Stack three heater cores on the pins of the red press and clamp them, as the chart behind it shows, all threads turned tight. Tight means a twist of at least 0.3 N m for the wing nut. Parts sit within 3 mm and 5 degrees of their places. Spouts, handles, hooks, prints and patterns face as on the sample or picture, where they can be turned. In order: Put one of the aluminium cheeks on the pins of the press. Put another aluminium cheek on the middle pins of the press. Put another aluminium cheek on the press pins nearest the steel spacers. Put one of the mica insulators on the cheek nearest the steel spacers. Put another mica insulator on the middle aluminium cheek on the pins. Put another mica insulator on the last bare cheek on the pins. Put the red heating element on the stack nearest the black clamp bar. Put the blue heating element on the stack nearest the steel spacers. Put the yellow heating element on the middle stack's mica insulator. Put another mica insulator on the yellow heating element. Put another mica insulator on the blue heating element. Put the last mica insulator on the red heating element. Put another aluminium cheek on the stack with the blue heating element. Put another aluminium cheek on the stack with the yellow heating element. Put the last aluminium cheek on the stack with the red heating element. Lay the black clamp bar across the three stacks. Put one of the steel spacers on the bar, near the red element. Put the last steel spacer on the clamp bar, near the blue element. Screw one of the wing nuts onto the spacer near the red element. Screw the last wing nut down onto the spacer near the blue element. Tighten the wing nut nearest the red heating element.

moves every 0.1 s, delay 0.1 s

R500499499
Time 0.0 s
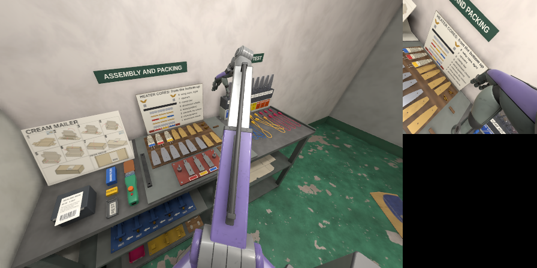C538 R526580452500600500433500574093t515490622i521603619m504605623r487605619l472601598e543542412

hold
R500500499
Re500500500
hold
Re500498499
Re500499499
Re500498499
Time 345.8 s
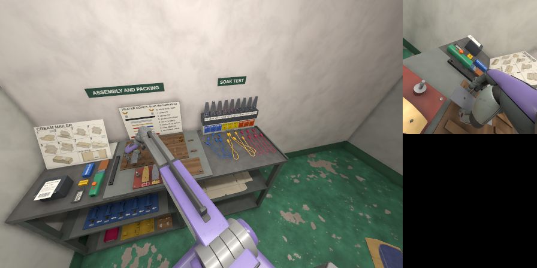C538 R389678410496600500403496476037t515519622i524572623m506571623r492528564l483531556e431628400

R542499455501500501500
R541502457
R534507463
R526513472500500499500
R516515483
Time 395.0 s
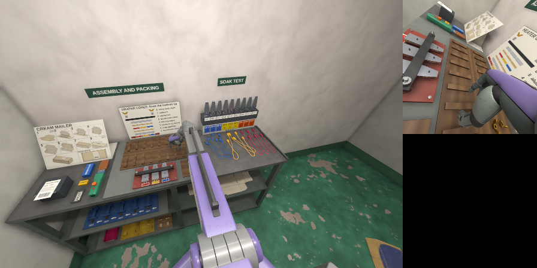C538 R453677437500600499405500531025t515516622i515576623m507536587r492532578l482532570e486625408

R502504546501522500500t500506500i500495500
R502504547501522500500t500506500
R501504546501521500500t500500499i500495499
R502504546501521500500t501506498i501491499m500499498r500499498l501500499
R502504546501521500500t500502500i500501500m499500500r500499500l500500501
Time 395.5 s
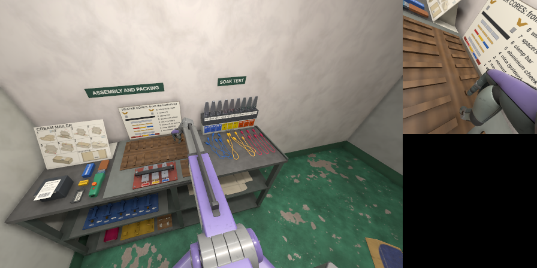C538 R454680460500600499422501562013t515524622i515567623m507536587r492532578l482532570e484628422

R502504546501521499500t500503500i500501500m499500500l500500501
R501504544501521499500t500509498i501494499m500499497r500499497l501500498
R501504541501519499500t500501500i500502500m500501500r499500500l501500500
R501506533501516500500t500499501m500501501l500500501
R501507524501512500500r500501501
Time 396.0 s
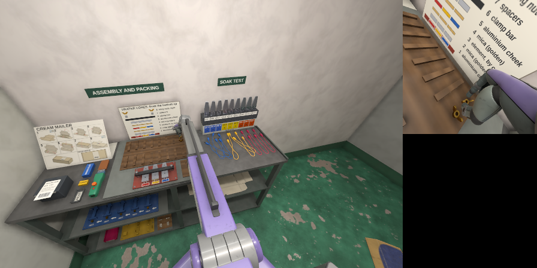C538 R455682484500600499450501586005t515530621i516564622m506536586r491531578l482532569e478630439

R501509513501507500500
R500509504
R500506500
R500503499
hold
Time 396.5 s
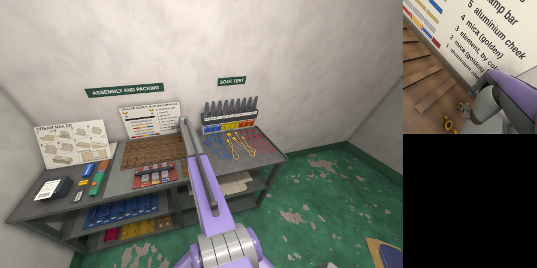C538 R455687489500600500457500590010t515527622i515567623m506537587r492532578l482532570e476634441

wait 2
R501499499
hold
R502501497500502500500
R503505495500504500500
R504508494500505500500
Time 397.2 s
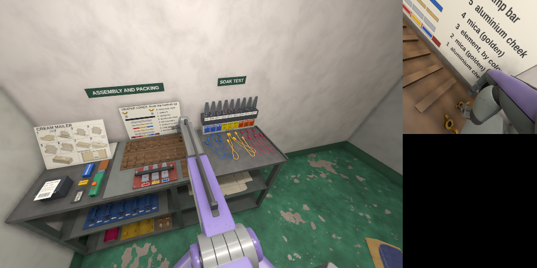C538 R456687488500600500458500591010t515527622i515567623m506537587r492532578l482532570e477635441

R503510495
R502511497t500504500i500496499
R501511499t500506500i501494499
R500507499i500497500
Rt500505500i500501500
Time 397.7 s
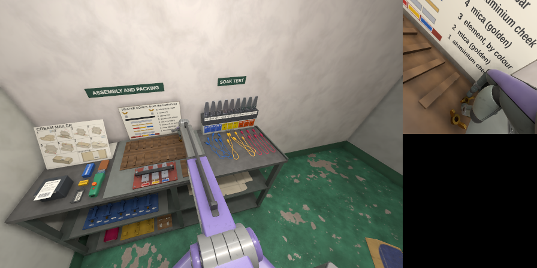C538 R456693487500600499462500592003t515532622i516563622m506537587r492532578l482532570e477639439

R500500499t500504500i500501500
Rt500504500i500498500
Rt500505500i500498500
Rt500502499i499503500
Rt500506498i500498500m500499498r500499498l501500499
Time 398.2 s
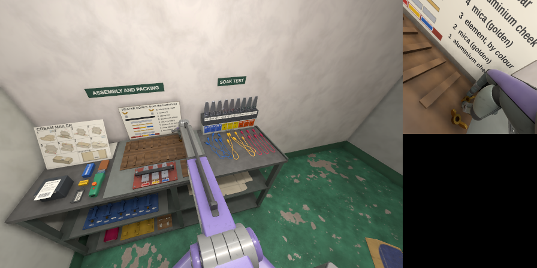C538 R456693487500600499462500592000t515535623i515565623m506537587r492532578l482532570e476640439

Rt501509496i501492498m501498496r500499496l502499496
Rt501509496m501498496
Rt501511496i501491498m500498496r500499496l502499496
Rt501508498i501493499m500498496r500499496l502499496
Rt500504499i500496499m500498496r500499496l501499496
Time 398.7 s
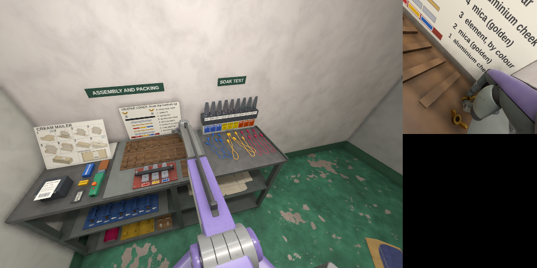C538 R456693487500600500462500592000t515538621i515564622m507534582r492530574l483531565e476640439

Rt500503500m500499496r500499496l500500498
R501498499r500499496l500501499
R501493499m500500497
R500488499t500503499r500500497
R498484496t500504498i500497500m500500499r500500498
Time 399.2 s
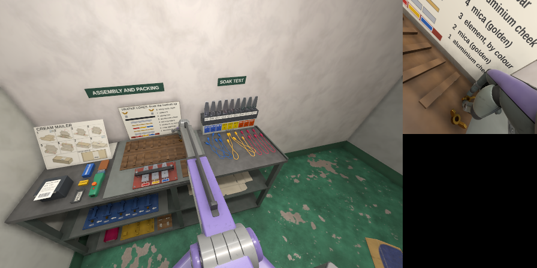C538 R456692487500600500462500592000t515537622i515564622m507533577r492529570l483531562e477639439

R495484491500499500500r500500499l500500502
R490485480500496500500m500500501
R484488470500494500500
R477490459500491500500
R473491452500490500500
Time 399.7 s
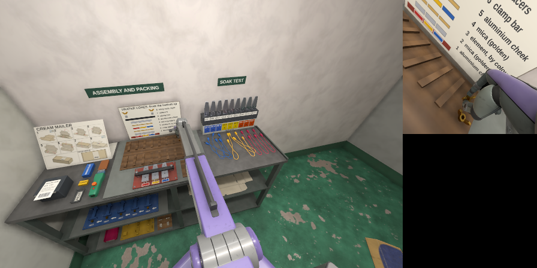C538 R450686476500600500455500589000t515537622i515565623m507533578r492529570l483530562e473633429

R471491448500489500500
R471492447500489501500t501505499i501495499
R471492447500489501500t501506498i501493499m500500498r500500498l501501500
R471492448499489500500t501507498i501492499m500500497r500500497l501501499
R471492448499489500500t500508497i501492498m500499496r500500496l501500497
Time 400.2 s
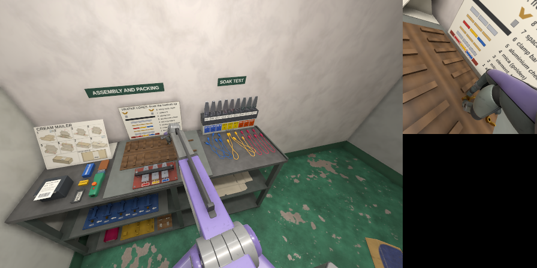C538 R437682454500600501441499581000t515538622i516564622m507533577r492529569l483531562e466631412

R470492448499489500500t500510497i501491498m500499496r500499496l501500497
R470493448500489501500m500500496r500500496
R471493448500489500500t501510496m500500497r499500496l501500498
R471493448499489500500i501490498m500500498
R471492447499489500500
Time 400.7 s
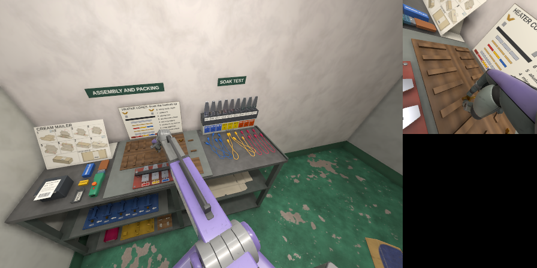C538 R422679429500600501427500569000t515539622i515564622m507533571r492529565l483531557e457628392

R471492448499489501500
R471492448499489501500
R471492448499489501500
R471492449500489500500
R474494454500490500500
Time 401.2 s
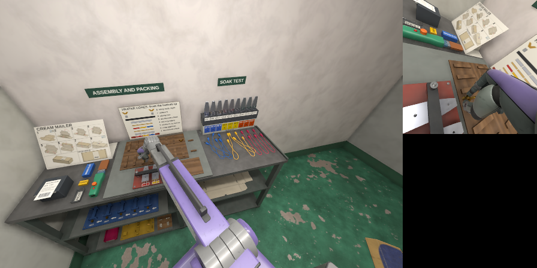C538 R406675402500600500415500553000t515538621i515564622m507533571r492529564l483531557e447624370

R478496461499491500500
R484500472499494501500
R490503481499496501500t501507498i501492499m500500499
R496505491t501504499i501495499m500500501l500500501
R499505497t500503499i500496499m500500503r500501501l501500503
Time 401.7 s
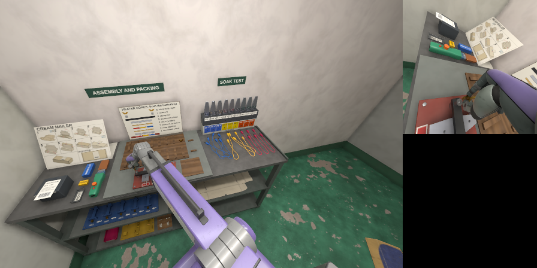C539 R396679387500600500410500543000t515537622i516563622m507533570r492529564l483531557e440628360

R500505500i500497500m500500505r500501503l501500505
R501505500m500501505r500501503
Rr499500502l501501504
hold
hold
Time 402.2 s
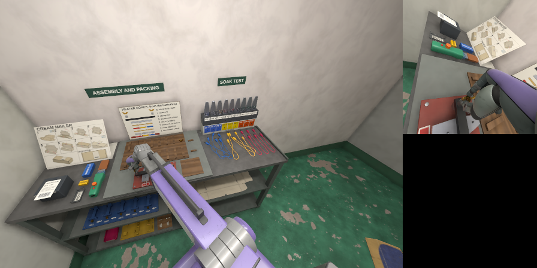C538 R398678389500600500410500544000t515537622i516564622m507534576r492530569l483531562e442626361

R502501500
R503502499
R503503499
R502503499
R501503500m500500501r500500499
R501503500500501500500
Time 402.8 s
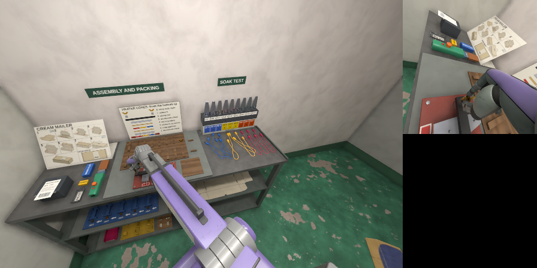C539 R397683387500600500410500543000t515537622i516564622m507534576r492530569l483531562e440631359

R501501500501507500500
R501500500501515500500
R500500500500520500500
R500500501500522500500t501505498i501496499
R500499501500522500500
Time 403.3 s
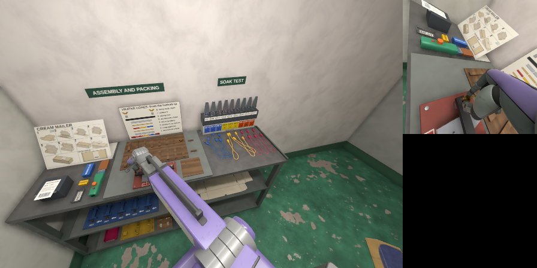C539 R397683387500600500420500560000t515537622i515564622m507533577r492530570l483531562e439631356

R500499501500524500500t501507498i500495499m500500499r500500498l501500500
R499500501500536500500t501508498i500494499m500499498r500500497
R499500500500550499500t502509497m500499497r500500496l501500498
R500500500501559499500t503511497i501493499m500499496r500499496l501500498
R500499501501557500500t503512496i501492498m500500496r500500496l501500498
